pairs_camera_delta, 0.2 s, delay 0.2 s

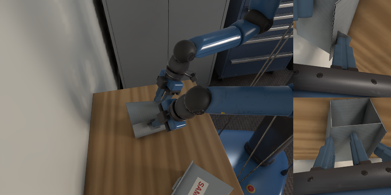R 55 17 752, -32 76 57, 42 65 -63, 33. L 38 95 691, -46 39 80, 30 91 -28, 0. Base. Camera 673, -8 -66 -74

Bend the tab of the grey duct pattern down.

R: position x=+0 y=+4 z=+6 rotation rx=-0.1 ry=+0.4 rz=-0.4 grip=+1 | L: position x=+1 y=+13 z=+11 rotation rx=-0.1 ry=+0.2 rz=-0.2 grip=+1 | base forward=+0 left=+0 turn_left=+0.0
